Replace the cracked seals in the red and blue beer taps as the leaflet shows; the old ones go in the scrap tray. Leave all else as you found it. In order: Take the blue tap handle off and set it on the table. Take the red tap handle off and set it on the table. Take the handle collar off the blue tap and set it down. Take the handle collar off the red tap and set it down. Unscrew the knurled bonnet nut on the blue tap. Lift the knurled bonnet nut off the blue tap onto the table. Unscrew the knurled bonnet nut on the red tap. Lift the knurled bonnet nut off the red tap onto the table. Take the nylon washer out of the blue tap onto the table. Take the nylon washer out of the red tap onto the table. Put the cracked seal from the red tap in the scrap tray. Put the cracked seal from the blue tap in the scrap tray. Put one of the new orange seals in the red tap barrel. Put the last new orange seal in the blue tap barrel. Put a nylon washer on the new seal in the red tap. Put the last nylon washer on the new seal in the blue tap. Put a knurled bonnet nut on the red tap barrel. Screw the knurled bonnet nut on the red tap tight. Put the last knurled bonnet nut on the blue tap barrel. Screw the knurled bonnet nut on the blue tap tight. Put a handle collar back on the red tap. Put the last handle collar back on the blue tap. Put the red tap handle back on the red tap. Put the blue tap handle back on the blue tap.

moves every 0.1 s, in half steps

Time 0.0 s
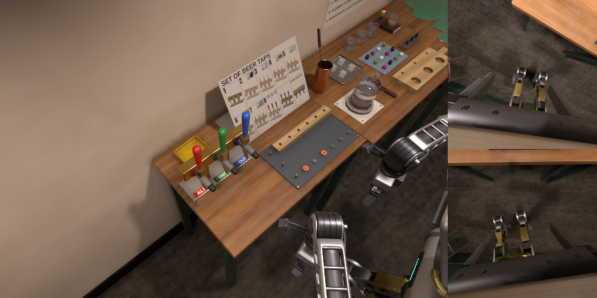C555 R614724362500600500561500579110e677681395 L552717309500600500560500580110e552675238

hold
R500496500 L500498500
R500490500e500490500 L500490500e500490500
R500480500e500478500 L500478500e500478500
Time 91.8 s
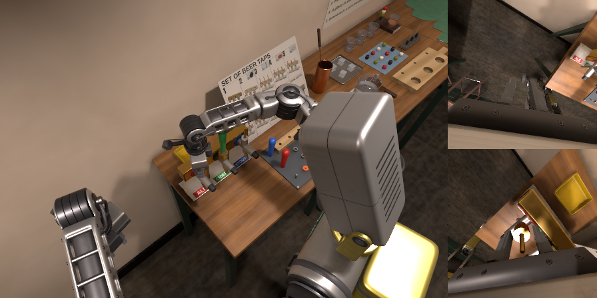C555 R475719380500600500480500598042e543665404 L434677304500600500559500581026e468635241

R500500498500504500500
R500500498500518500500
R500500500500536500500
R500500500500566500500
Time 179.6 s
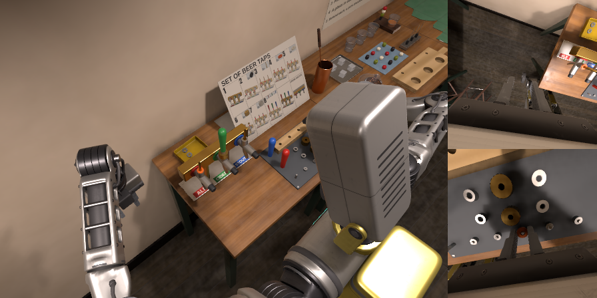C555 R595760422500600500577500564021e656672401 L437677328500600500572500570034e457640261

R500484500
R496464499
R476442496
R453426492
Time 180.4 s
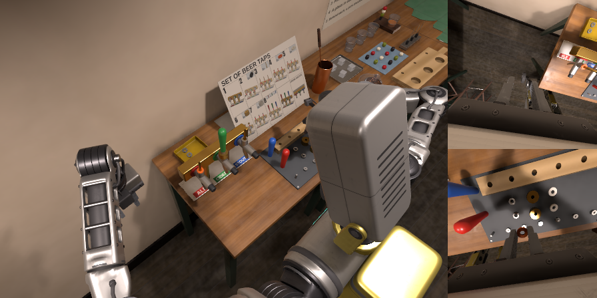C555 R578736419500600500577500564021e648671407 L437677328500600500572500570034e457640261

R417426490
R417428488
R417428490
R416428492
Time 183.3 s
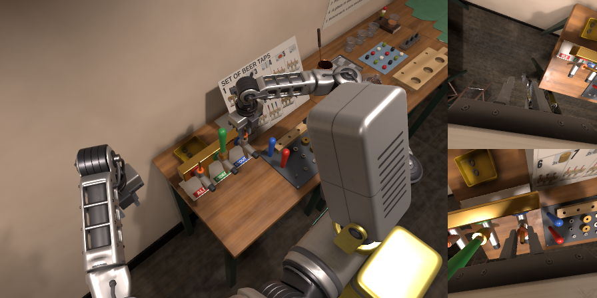C555 R513716412500600500577500564021e585662419 L437677328500600500572500570034e457640261

R500538500e500510500
R502532500e502510500
R502526500e498514502
R500520500e498512502
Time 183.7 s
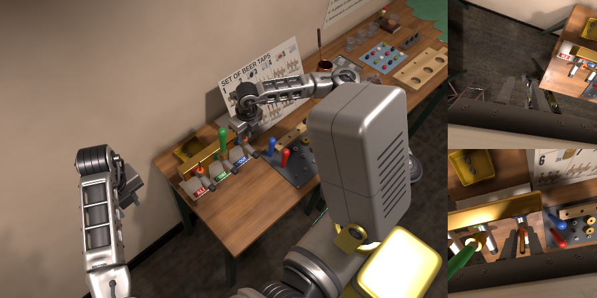C555 R514720412500600500577500564021e585664419 L437677328500600500572500570034e457640261

R500520500e502506500
hold
R500512500
R500504500
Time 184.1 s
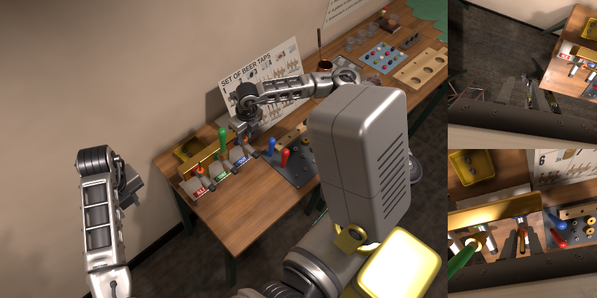C555 R513720412500600501577500564021e585664419 L437677327500600500572500570034e457641261

hold
hold
hold
R500504500500500500518
hold
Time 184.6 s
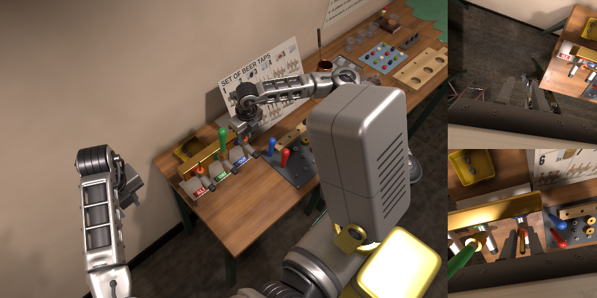C555 R513720412500600500577500564022e585664419 L437677328500600500572500570034e457641261

hold
hold
R500490500
R500478500
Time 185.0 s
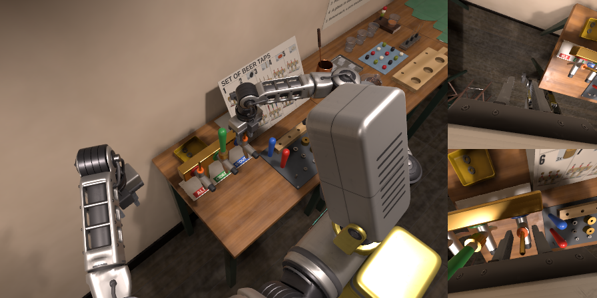C555 R514720412500600500577500564039e585664419 L437677328500600500572500570034e457641261

R509470493
R528470480
R554482479
R579502487
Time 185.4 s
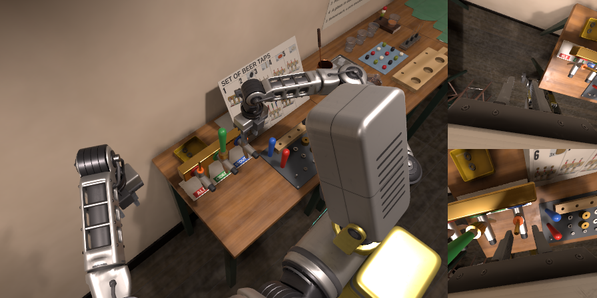C555 R517715409500600500577500564039e591661420 L437677328500600500572500570034e457641261

R593518502
R598530519
R596538533
R593544540
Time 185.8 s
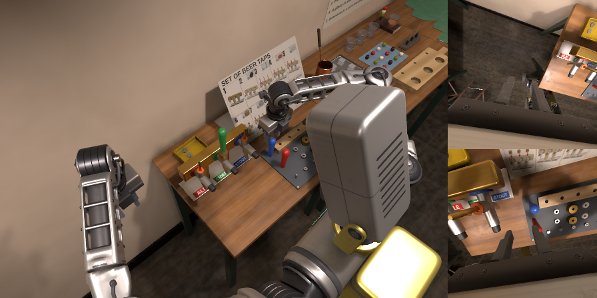C555 R540720412499600500577500564039e612665421 L437677328500600500572500570034e457641261

R590546544
R587546547e585514480
R585546547e581510475
R585546547
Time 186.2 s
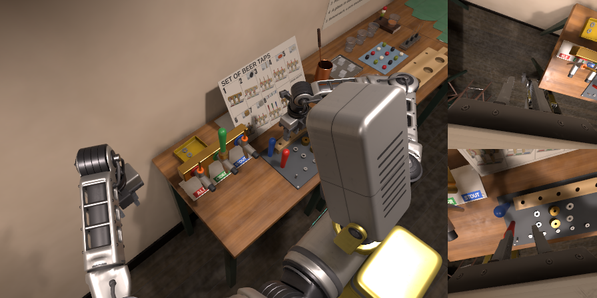C555 R559730422499600500577500564039e631669417 L437677328500600500572500570034e457640261

R585548547
R585548547
R586550545
R587552539
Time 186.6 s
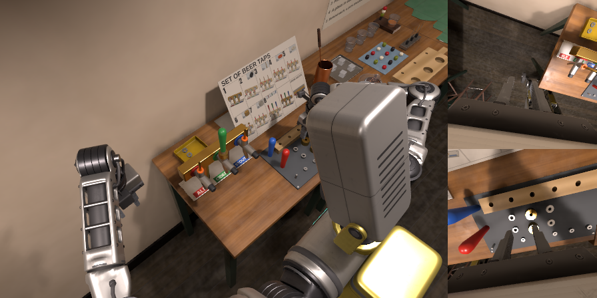C555 R578740432499600500577500564039e645671410 L437677328500600500572500570034e457640261

R588556533
R585560527
R568556518
R543548507
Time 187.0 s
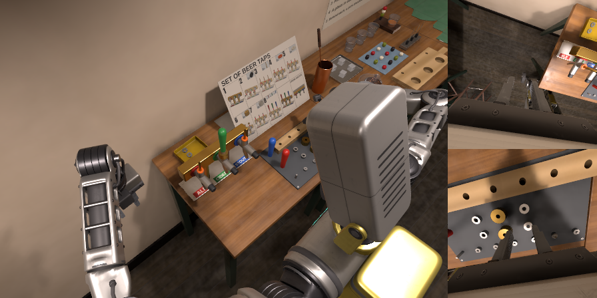C555 R594751437500600500577500564039e653672403 L437677328500600500572500570034e457640261

R520532501
R506516499
hold
hold
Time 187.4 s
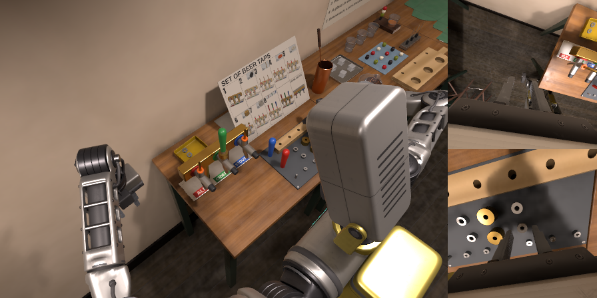C555 R598757437500600500577500564039e654672403 L437677328500600500572500570034e457640261

hold
R498510500
R498520500
R500524500
R500520500
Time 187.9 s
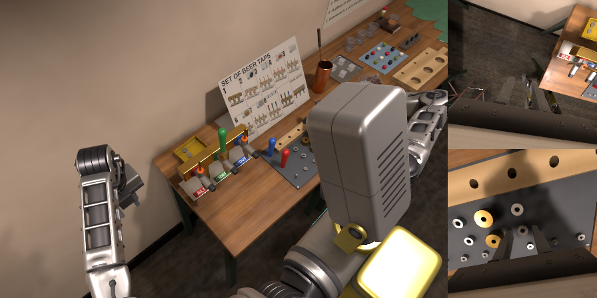C555 R598761437500600500577500564039e653673404 L437677328500600500572500570034e457640261

R500512500
hold
hold
R500500500500500500460
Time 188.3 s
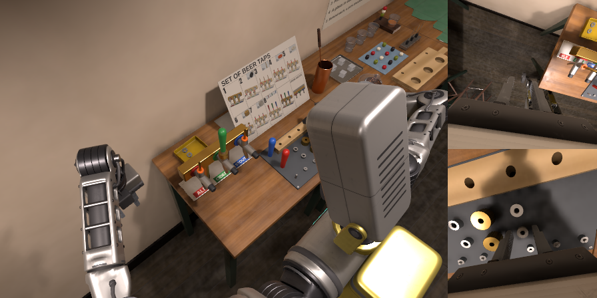C555 R598762437500600500577500564039e652673404 L437677328500600500572500570034e457640261

hold
hold
hold
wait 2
R500496500
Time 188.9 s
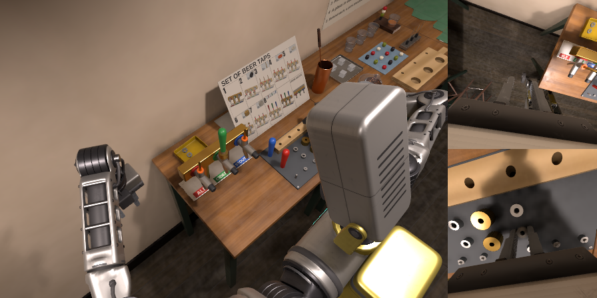C555 R598762437500600500577500564022e652673404 L437677328500600500572500570034e457640261

R500482500
R496462499
R483436491
R467418482
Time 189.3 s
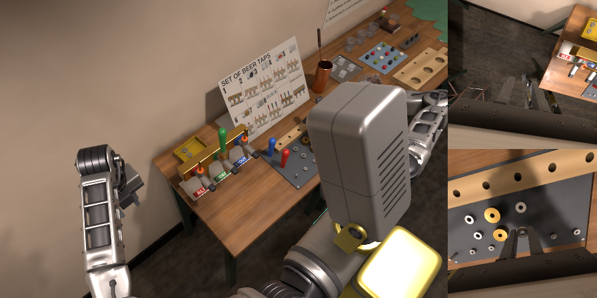C555 R595752436500600501577500564022e654672403 L437677328500600500572500570034e457640261

R449416469
R434424458
R423432452
R419440450e453492537
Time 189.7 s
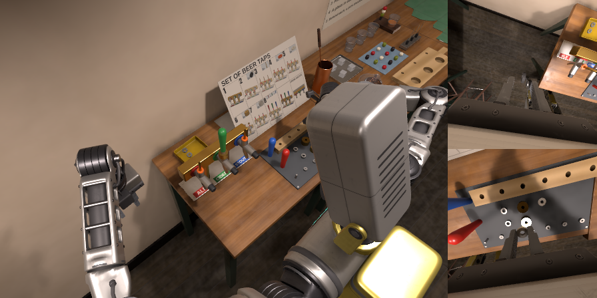C555 R580736427500600501577500564022e650671406 L437677328500600500572500570034e457640261

R418446447e443486539 Le500496498
R416448447
R414450447
R412454446
